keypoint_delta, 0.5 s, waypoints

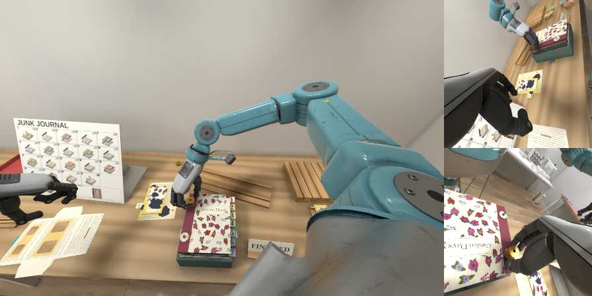R -99 438 272, 0 100 1, -68 1 -73, 27, tips 14 24 124, 24 66 125, 6 67 125. L -398 355 193, 0 100 0, -73 0 -69, 20, tips 17 -22 106, 17 -71 108, 6 -43 74. Base. Head -43 40. Camera 557, 0 64 76, 100 0 0

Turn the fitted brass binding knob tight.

R499500501450500508546500488t502502500i500501500m500501500 L499500499498501497505500503t500500500i500500500m500500500 B500500500 E505500
